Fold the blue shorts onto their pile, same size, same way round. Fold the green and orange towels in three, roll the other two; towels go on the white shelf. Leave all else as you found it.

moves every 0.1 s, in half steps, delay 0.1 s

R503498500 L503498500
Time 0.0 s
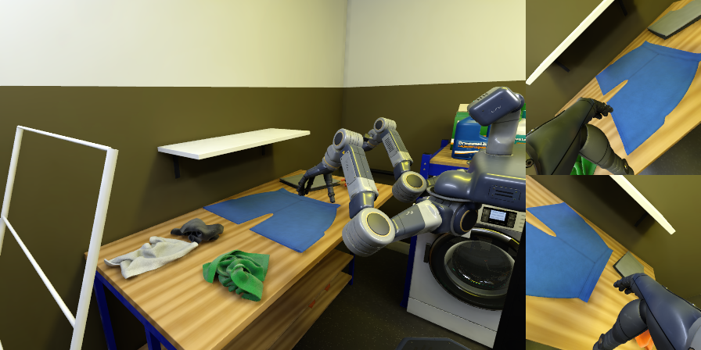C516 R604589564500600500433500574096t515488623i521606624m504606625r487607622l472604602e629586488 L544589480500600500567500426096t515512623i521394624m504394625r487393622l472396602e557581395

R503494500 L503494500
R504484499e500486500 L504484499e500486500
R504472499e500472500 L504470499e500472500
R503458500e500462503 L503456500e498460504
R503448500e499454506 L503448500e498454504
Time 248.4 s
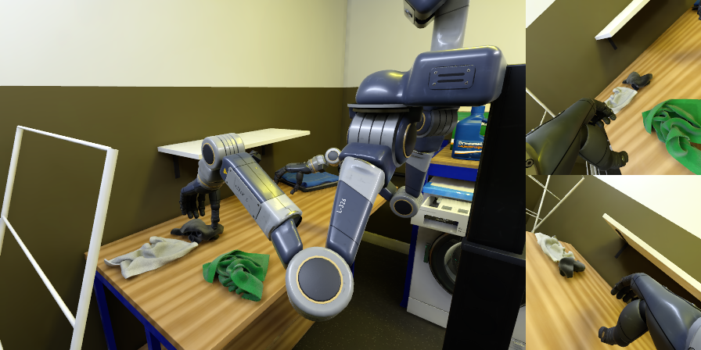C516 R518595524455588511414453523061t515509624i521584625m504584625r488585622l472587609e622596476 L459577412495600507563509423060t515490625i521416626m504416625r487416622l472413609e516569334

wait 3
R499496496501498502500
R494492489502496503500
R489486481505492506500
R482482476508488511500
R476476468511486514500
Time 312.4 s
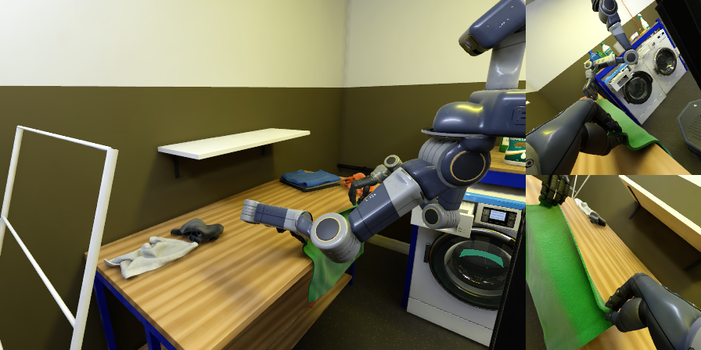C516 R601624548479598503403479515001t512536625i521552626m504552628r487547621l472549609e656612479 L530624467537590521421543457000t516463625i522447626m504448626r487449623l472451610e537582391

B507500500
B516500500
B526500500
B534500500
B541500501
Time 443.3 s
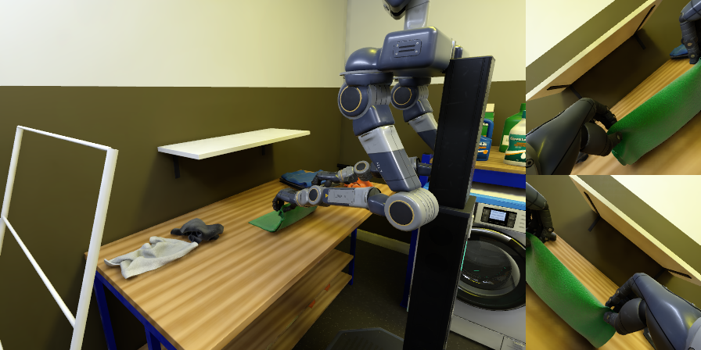C516 R556613547455586525425448541004t516533625i521553626m501552628r487548622l472549610e662567483 L517615506469585542551552432003t519458623i522436624m509444629r487446622l472444609e588569403

R529538476498500497500 L525534477496500498500
R529536476499500496500 L525534477498500497500
R531534475498502494500 L527534473495500496500
R533534473497502492500 L527530473494500495500
R534534472496500491500 L527528473492498493500
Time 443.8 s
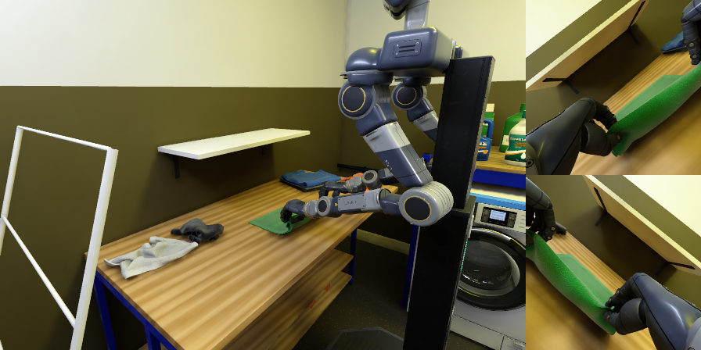C516 R564623541458588524423452543004t516533625i521553626m501551628r487548622l472549610e671564485 L525624500472588538552548429003t519458623i522436624m509444629r487446622l472444609e594565401

R531532472494500489500 L528526474490498493500
R526526478492500486500 L522524479487500492500
R518522484491500484500 L514518485486500491500
R508514491492500486500 L506514491487500490500
R505510496493500488500 L502510493488500491500
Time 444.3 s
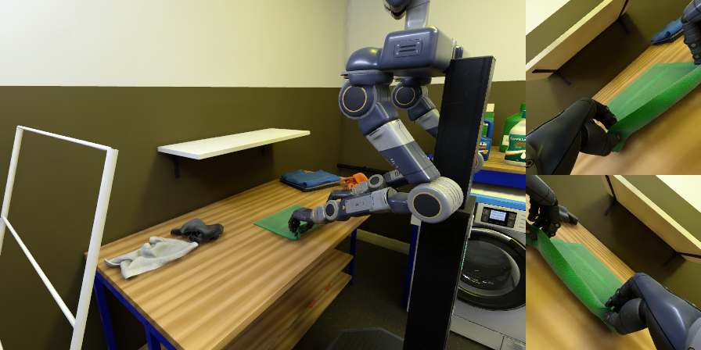C516 R571631534469593518418464545004t516532625i521552626m501551627r487548622l472549610e667560476 L531631494479593529556536425003t519458623i522437624m509444629r487446622l472444609e594564398

hold
hold
hold
R501500502m504487493 L497500500t500473487i499507498m496517491
Rt502524491i499490496m503496496r499507501l498507501 Lt499484493i499503499m495509494r500495500l499494501
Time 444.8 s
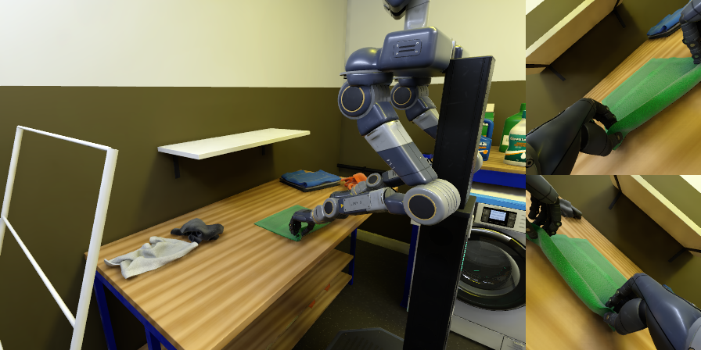C516 R572632534473595515417469546004t516532625i521552626m501551627r487548622l472549610e664560473 L532632493481595526557532424003t519459623i522437624m509444629r487446622l472444609e593564398

Rt500502498i500511501m502512499r499517501l498516501 Lt497507500i499494501m496495497r500484500l499486501
Rt499486499i499521499m501520499r500525500l500523500 Lt496523501i499488502m498484498r500481500l499483500
Rt499482500i499521499m502521498r501518499l502521499 Lt497526501i500488501m499481497r501487500l501485499
Rt499483500i499517497m502516498l502513499 Lt498521500m499484498r500491500l501490499
Rt500494500i500507499m501507499r501506499l501507499 Lt500507500i500498500m499493499l501494499
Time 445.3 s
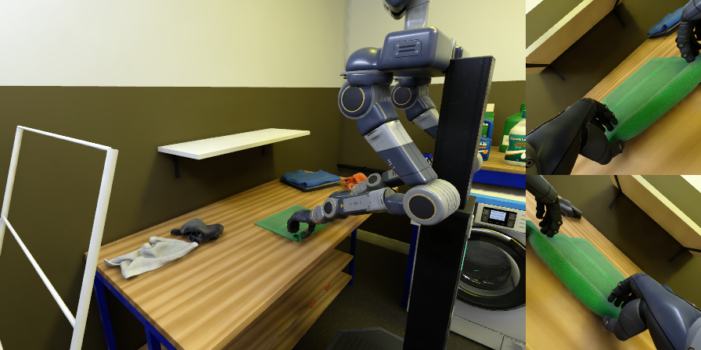C516 R572632534473595516417469546039t515519624i521574626m504573625r487572622l472575610e664560473 L531632493481595525557531424040t515480624i521424625m505427626r488427622l472425610e593564398

Ri500501500
Rt500501500 Lt500498500
Lm500501500
Rm500499500 Lt500499500
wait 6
Re504500505
